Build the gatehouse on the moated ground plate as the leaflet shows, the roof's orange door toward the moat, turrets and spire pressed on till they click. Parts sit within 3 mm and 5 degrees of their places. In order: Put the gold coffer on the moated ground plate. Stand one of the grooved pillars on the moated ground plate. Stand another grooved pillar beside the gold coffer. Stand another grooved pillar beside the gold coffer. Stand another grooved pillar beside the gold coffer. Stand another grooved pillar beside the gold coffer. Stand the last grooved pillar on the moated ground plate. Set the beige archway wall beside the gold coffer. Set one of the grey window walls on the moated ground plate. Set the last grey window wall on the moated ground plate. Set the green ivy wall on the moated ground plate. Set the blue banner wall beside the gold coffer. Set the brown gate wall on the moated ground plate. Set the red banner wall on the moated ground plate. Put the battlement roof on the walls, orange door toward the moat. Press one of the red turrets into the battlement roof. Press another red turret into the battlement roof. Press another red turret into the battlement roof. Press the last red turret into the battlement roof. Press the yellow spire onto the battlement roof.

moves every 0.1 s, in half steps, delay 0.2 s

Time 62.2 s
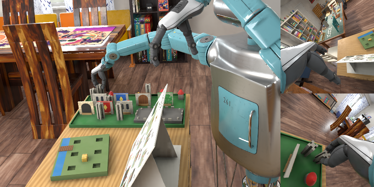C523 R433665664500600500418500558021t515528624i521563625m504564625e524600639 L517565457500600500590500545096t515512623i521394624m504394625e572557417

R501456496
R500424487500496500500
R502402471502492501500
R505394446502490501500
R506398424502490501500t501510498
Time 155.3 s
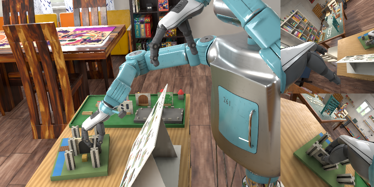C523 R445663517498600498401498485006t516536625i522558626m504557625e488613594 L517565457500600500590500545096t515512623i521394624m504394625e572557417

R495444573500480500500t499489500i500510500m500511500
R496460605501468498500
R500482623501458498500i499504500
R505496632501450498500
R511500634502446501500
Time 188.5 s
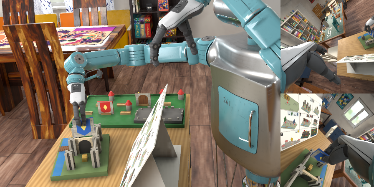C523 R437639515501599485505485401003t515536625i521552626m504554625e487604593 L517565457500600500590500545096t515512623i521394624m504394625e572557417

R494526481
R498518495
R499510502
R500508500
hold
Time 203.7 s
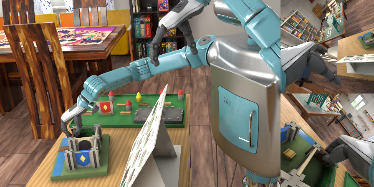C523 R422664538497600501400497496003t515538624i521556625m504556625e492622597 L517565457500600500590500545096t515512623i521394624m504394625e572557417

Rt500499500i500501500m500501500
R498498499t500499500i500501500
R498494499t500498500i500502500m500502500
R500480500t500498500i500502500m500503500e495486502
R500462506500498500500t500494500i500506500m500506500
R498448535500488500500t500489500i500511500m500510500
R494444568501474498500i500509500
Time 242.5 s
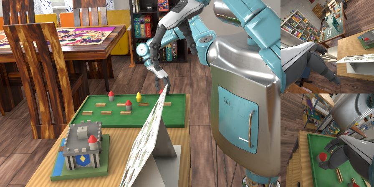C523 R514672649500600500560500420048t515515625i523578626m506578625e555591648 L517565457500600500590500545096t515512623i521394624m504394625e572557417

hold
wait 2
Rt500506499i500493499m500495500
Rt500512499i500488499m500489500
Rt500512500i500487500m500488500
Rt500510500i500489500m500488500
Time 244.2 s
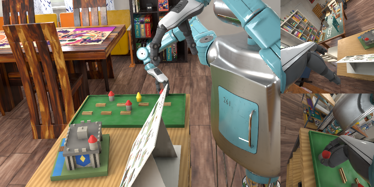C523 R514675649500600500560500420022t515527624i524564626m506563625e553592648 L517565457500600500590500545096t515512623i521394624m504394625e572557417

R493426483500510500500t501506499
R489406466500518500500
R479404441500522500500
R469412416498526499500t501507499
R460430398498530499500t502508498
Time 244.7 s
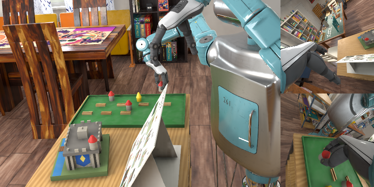C523 R512661646500600501554501416022t515527624i524564626m506563625e558588648 L517565457500600500590500545096t515512623i521394624m504394625e572557417

R454446386498532499500i499494498
R448462379498534499500
R444474378498536499500
R442482379497536501500
R440488378497538501500
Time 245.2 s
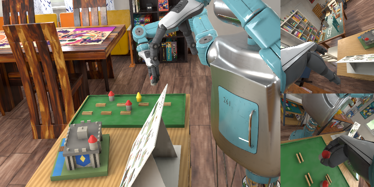C523 R502643618500600501530501405021t515527624i524564626m506563625e559584647 L517565457500600500590500545096t515512623i521394624m504394625e572557417

R437494379497540501500
R433498380497540501500
R430500381497538501500
R430500381497538501500
R428500382497540503500
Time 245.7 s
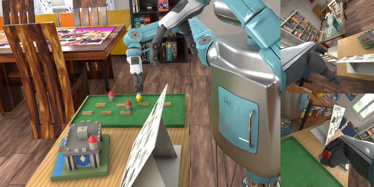C523 R486640587501600502495502400022t515527624i524564626m506563625e544586646 L517565457500600500590500545096t515512623i521394624m504394625e572557417

R425500384497540503500
R422500387497538501500
R419500388497538501500e391568420
R417500389499538504500e399554408
R414498390499536504500e408542396
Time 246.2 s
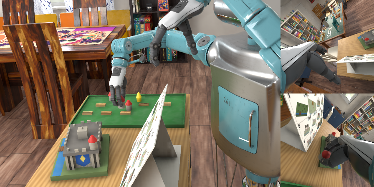C523 R467641556501600501461501408021t515527624i524564626m506563625e516601635 L517565457500600500590500545096t515512623i521394624m504394625e572557417

R414500392499534502500e418534387
R413500394499534502500e428522380
R410500395499532502500e439510376
R412502398501528503500
R416506408501524503500
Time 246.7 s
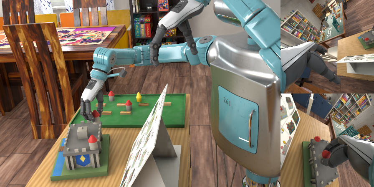C523 R444640527501600500434501425021t515527624i524564626m506563625e493611607 L517565457500600500590500545096t515512623i521394624m504394625e572557417

R428514423501520504500
R452528451
R473538473499504504500
R489532490499502502500
R498518495t500507499
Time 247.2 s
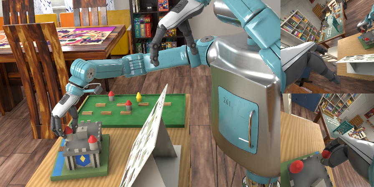C523 R425643506501600500420501439021t515527624i524564626m506563625e485611578 L517565456500600500590500545096t515512623i521394624m504394625e572557417

R498508499
R500506500
R500506500
hold
hold
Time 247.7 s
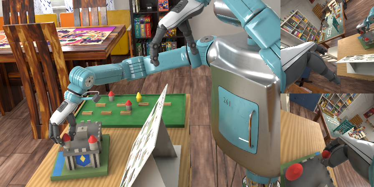C523 R423648504500600500420500440022t514527624i524564626m506563625e485613576 L517565457500600500590500545096t515512623i521394624m504394625e572557417

hold
Rt502508498m500499500
hold
hold
R499502502498500499500
R499506504497500497500
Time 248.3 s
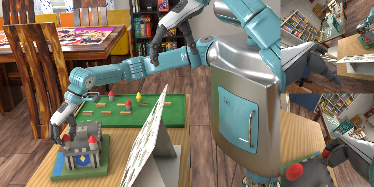C523 R423649504500600500420500440022t514527624i524564626m506563625e485614576 L517565457500600500590500545096t515512623i521394624m504394625e572557417

R499510504498500495500
R499512502
R500512500
R500510500
R500510500
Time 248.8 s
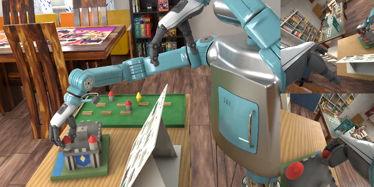C523 R423651505503600498420501440022t514527624i524564626m506564625e486615577 L517565457500600500590500545096t515512623i521394624m504394625e572557417

R500512500
R500510500
hold
hold
hold
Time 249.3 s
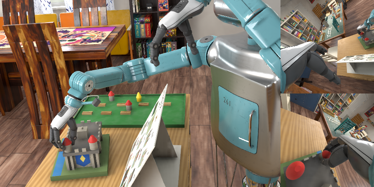C523 R423653505502600498420500440021t514527624i524564626m506563625e486616577 L517565457500600500590500545096t515512623i521394624m504394625e572557417

hold
R500502500t501504500i500497500
Rt500499500i500499500m500499500
R500502500i500501500m500501500
Rt500499500i500502500m500502500
Rt500498500i500503500m500503500
R500500500t500497500i500503500m500504500
Rt501492500i500509500m500510500
Rt501491500i500511500m500511500
Rt501494500m500509500
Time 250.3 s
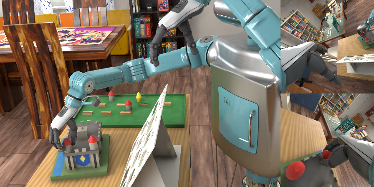C523 R423653505502600498420501440028t514524624i524567626m506566625e486616577 L517565457500600500590500545096t515512623i521394624m504394625e572557417

R500496500
R500482500
R501462504
R508438520
R518424543e501466549
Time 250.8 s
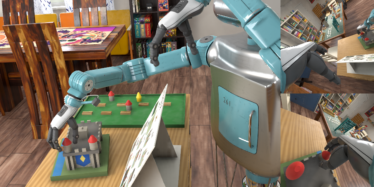C523 R423652505502600498420501440047t515516624i524578626m506578625e486615577 L517565457500600500590500545096t515512623i521394624m504394625e572557417

R533442580500504500500
R545468610500506500500
R551490623500506500500
R551498625501506498500
R552502625501508498500
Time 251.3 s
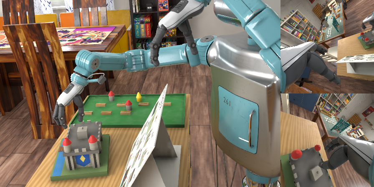C523 R430637521501600498418500442047t515516624i524578626m506578625e488610594 L517565457500600500590500545096t515512623i521394624m504394625e572557417

R552500625501508498500
R552500625503508499500
R551502625503508499500
R551502625501508498500
R552500625501510498500
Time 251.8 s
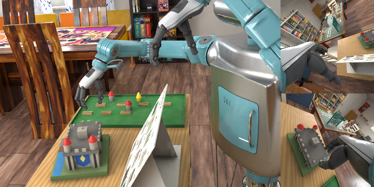C523 R443637554500600498415499448047t515516624i524578626m506578625e505606625 L517565457500600500590500545096t515512623i521394624m504394625e572557417

R552502625501510498500e617432559
R551504625500508500500e615440542
R549510624500508500500e614452531
R549518622503508499500
R549532618503508499500
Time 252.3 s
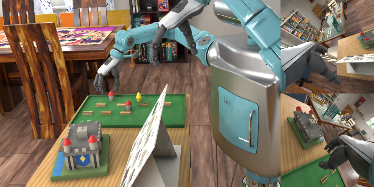C523 R457637588500600499411500455047t515516624i524578626m506578625e536589644 L517565457500600500590500545096t515512623i521394624m504394625e572557417

R547548611500506500500
R537566592500506500500
R527576567502506501500
R516574538
R507562517
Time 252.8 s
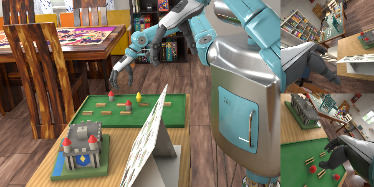C523 R469648618500600499408499461047t515516624i524578626m506578625e558583647 L517565457500600500590500545096t515512623i521394624m504394625e572557417

R501540504
R500522500
R501512498
R500508500
hold
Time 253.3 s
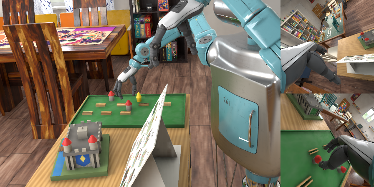C523 R471662623500600500407500462047t515516624i524578626m506578625e557585647 L517565457500600500590500545096t515512623i521394624m504394625e572557417

R500502500
hold
hold
hold
R500520500
R502540501
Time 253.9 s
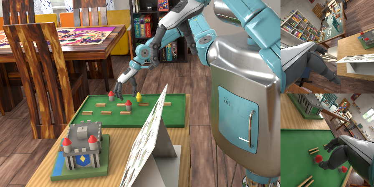C523 R471663623500600500407500462047t515516624i524578626m506578625e557586647 L517565457500600500590500545096t515512623i521394624m504394625e572557417

R502552501
R500550500
R499536502
R502518501
R500506500
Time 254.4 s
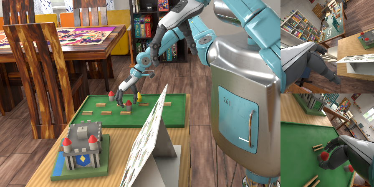C523 R471674623500600500407500462047t515516624i524578626m506578625e553588647 L517565457500600500590500545096t515512623i521394624m504394625e572557417

R500502500
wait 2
Rt500504500i500496499m500497500
Rt500510500i500490499m500492500
Rt500513500i500487500m500488500
Rt500512500i500488500m500488500
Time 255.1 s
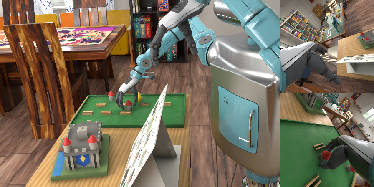C523 R471675624500600500407500462046t515517624i524577626m506577625e552588647 L517565457500600500590500545096t515512623i521394624m504394625e572557417

Rt500502500i500498500m500498500
Rt500503499i499499499m500499499
Rt501508498i499497499m500499499
Rt501509498i499496499m500497499
Rt501508498i499495499m500497499
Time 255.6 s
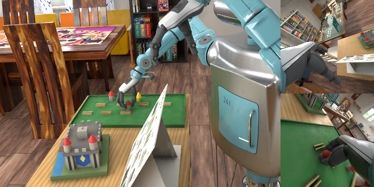C523 R471675624500600500407500462024t515527625i524567625m506567625e552588647 L517565457500600500590500545096t515512623i521394624m504394625e572557417

Rt501509498i499493499m500495499
hold
hold
Rt501508498i500495498m500497499
R500496500t500506498m500498499
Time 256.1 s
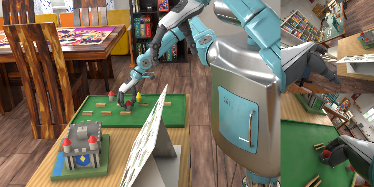C523 R471675624500600500407500462021t515529624i524566626m506565625e552588647 L517565457500600500590500545096t515512623i521394624m504394625e572557417

R500480500t500505499i499496499
R499458496
R493428483t501505499i499497500e522488499
R486406463m500499500e518484498
R474404435i500497499e493482495
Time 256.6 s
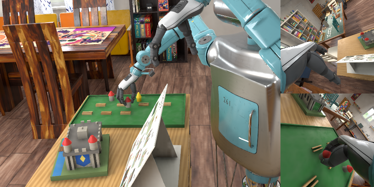C523 R471669623500600500407500462022t515528624i524566625m507565625e553587647 L517565457500600500590500545096t515512623i521394624m504394625e572557417

R466418411e465492496
R458438393t501506499m500498499e442508496
R454452386t501507498i499495499m500497499e424526494
R453468379t501508498
R451478376497500501500
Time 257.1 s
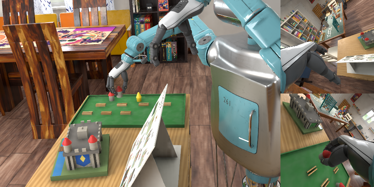C523 R463647601500600500407500462022t515529624i524566625m507565625e549585646 L517565457500600500590500545096t515512623i521394624m504394625e572557417

R453488377
R453492377
R454496381
R457502391
R467512414
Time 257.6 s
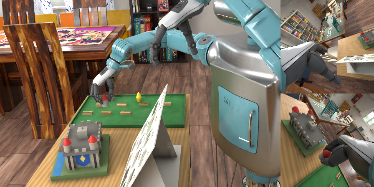C523 R450643568500600499407500462022t515529624i524566626m507565625e520598637 L517565457500600500590500545096t515512623i521394624m504394625e572557417

R478522439499500502500
R490524469
R497522490
R500516500
R500510500
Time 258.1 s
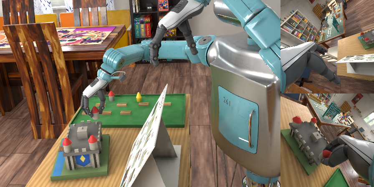C523 R444647551499600499407499463022t515529624i524566626m507565625e504608623 L517565457500600500590500545096t515512623i521394624m504394625e572557417

hold
R500502500
hold
R500502500
hold
hold
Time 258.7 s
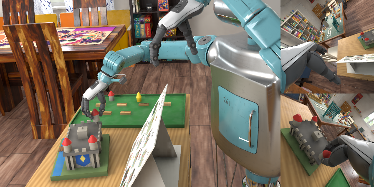C523 R444649551499600499407499463022t515529624i524566626m507565625e504609623 L517565457500600500590500545096t515512623i521394624m504394625e572557417

hold
R501502503
R501506503499500502500
R499508502
R499510502
R500512500
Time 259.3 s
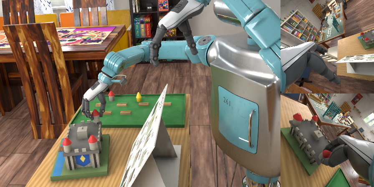C523 R444650551498600499407498463022t515529624i524566626m507565625e505609624 L517565457500600500590500545096t515512623i521394624m504394625e572557417

R500512500
R500510500
R500510500
R500510500
hold
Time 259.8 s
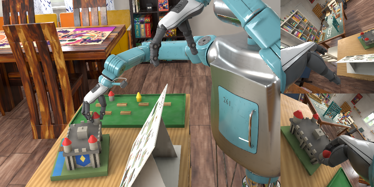C523 R444653551498600499407498463022t515529624i524566626m507565625e505610624 L517565457500600500590500545096t515512623i521394624m504394625e572557417

hold
R500504500t501505499i500497499
R500500500t500502500i500499500m500499500
Rt500499500i500501500m500501500
Rt500499500i500501500m500502500
Rt500498500i500502500m500502500
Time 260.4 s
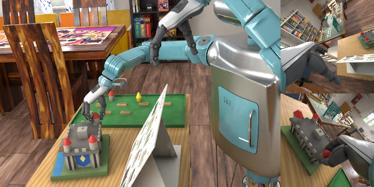C523 R444653551498600499407498463023t515528624i524566626m507566625e505610624 L517565457500600500590500545096t515512623i521394624m504394625e572557417

Rt500498500i500503500m500503500
Rt500495500i500506500m500506500
Rt500489500i500510500m500511500
Rt500485500i500514500m500515500
R500496500t500482500i500516500m500517500
R500482500t500486500i500512500
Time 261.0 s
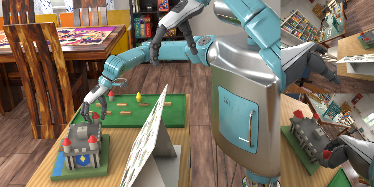C523 R444653551498600499407498463041t515520624i524576626m507575625e505610624 L517565457500600500590500545096t515512623i521394624m504394625e572557417

R500466506
R501454532
R504452565500502500500
R504470599500504500500
R504490623501508498500
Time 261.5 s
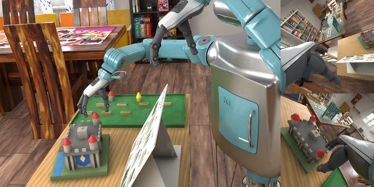C523 R444646556498600499407498463072t515503625i524590626m507590625e506608626 L517565456500600500590500545096t515512623i521394624m504394625e572557417

R505498632501510498500
R507500634501510498500
R507500634500510500500e576458536
R507500634500512500500
R507500634501512498500
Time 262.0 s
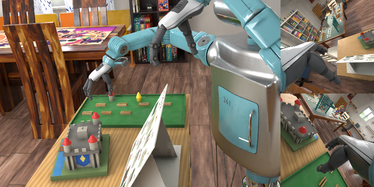C523 R445643589499600499405499470072t515503624i524590626m507590625e525595640 L517565457500600500590500545096t515512623i521394624m504394625e572557417

R505502634501512498500
R505504634501510498500
R507506632503510499500
R505516632502510501500
R505530627500510500500
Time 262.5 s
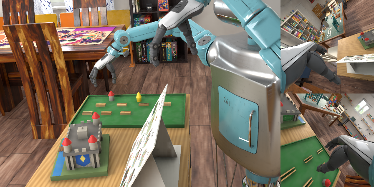C523 R446644626500600499402500480072t515503624i524590626m507590625e539588645 L517565457500600500590500545096t515512623i521394624m504394625e572557417

R504548606501508498500
R504562582503506499500
R501564549
R501556522502502501500
R500538506
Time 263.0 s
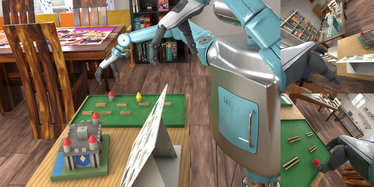C523 R448655654500600499401500487072t515503625i524590626m507590625e540591645 L517565457500600500590500545096t515512623i521394624m504394625e572557417

R502520501
R501510498
R500508500
R500506500
hold
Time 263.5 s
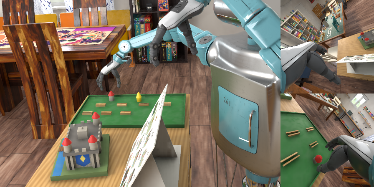C523 R448662655500600500401500488072t515503625i524590626m507590625e538593645 L517565457500600500590500545096t515512623i521394624m504394625e572557417

hold
R500500500
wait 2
R500522500t500505500i500496500m500494500
R502542501t500511500i500491500m500489500
R502550501t500511500i500490500m500488500
R501548503t500511500i500490500m500488500
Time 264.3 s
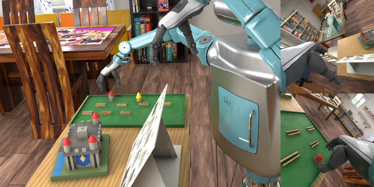C523 R448665655500600500401500488070t515504625i524589626m507589625e537594645 L517565457500600500590500545096t515512623i521394624m504394625e572557417

R500534500t500510500i500488500m500488500
R500518500t500510500i500487500m500488500
Rt500510500i500486500m500488500
Rt500510500i500493500m500495500
Rt500510500i499493499m500495500
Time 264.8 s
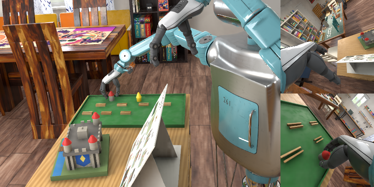C523 R448675655500600500401500488035t515520625i524571626m507569625e534597644 L517565457500600500590500545096t515512623i521394624m504394625e572557417

Rt501502499i499496499m500498499
Rt501505498i499494498m499496498
Rt502509497i499493498m499495498
Rt501510497
Rt501511497i499493498m500495499
